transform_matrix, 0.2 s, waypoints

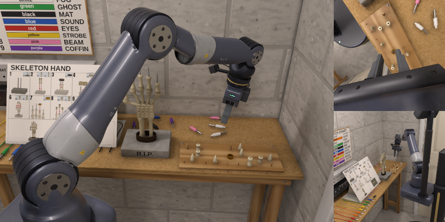R 523 -317 168, -1 19 -98, 100 -1 -1, 31. Base. Camera -329 -404 674, 82 28 -50, 31 -95 -1
matrix: 0.010 1.000 -0.010 0.523 0.982 -0.008 0.190 -0.317 0.190 -0.012 -0.982 0.168; gripper: 0.031
base: 0.000 0.000 0.000

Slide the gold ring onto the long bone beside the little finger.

matrix: 0.008 1.000 0.000 0.523 0.976 -0.007 0.219 -0.337 0.219 -0.002 -0.976 0.121
base: 0.000 -0.001 0.000
